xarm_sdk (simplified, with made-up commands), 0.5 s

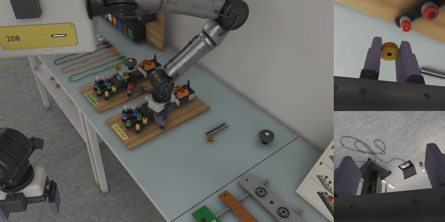R 517 13 335, 0 0 -100, 0 100 0, 94. L 16 347 94, 0 0 -100, -64 77 0, 24. Base. Camera 936 260 958, -74 8 -67, 12 99 -1
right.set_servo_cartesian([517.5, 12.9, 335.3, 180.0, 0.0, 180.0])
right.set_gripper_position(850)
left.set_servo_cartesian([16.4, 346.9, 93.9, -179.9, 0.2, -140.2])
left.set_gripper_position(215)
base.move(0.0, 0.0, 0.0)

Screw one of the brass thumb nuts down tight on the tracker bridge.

right.set_servo_cartesian([517.6, 13.0, 335.7, 180.0, 0.0, 180.0])
left.set_servo_cartesian([-77.6, 337.5, 113.5, -180.0, 0.1, -139.3])
left.set_gripper_position(0)
base.move(0.1, 0.1, 0.0)
